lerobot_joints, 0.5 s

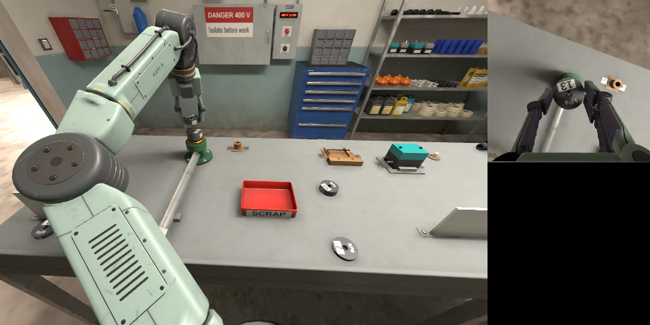R joints -66 114 72 67 -95 -100 146, 781 308 176, 28 16 -95, 49 -87 0, 53. Torso joints 573. Base. Camera 241 17 417, 78 16 -60, 20 -98 0
{"j1.pos": -66.1, "j2.pos": 114.1, "j3.pos": 72.0, "j4.pos": 66.9, "j5.pos": -95.4, "j6.pos": -99.6, "j7.pos": 146.0, "grip.pos": 44, "t1.pos": 573.4, "forward.pos": 0.0, "left.pos": 0.0, "turn_left.pos": 0.0}

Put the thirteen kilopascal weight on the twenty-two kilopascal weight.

{"j1.pos": -67.8, "j2.pos": 111.2, "j3.pos": 72.2, "j4.pos": 71.6, "j5.pos": -93.9, "j6.pos": -97.8, "j7.pos": 143.7, "grip.pos": 36, "t1.pos": 573.6, "forward.pos": 0.0, "left.pos": 0.0, "turn_left.pos": 0.0}
